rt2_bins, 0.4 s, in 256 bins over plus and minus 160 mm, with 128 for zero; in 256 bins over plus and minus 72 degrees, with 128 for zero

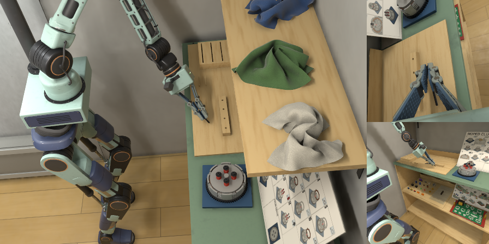R 511 -104 921, 45 -47 -76, -88 -11 -46, 4. Base. Camera 476 -1106 2109, -2 63 -77, 99 -8 -9

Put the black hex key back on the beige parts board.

0 129 130 116 128 128 128 211 128 128 128
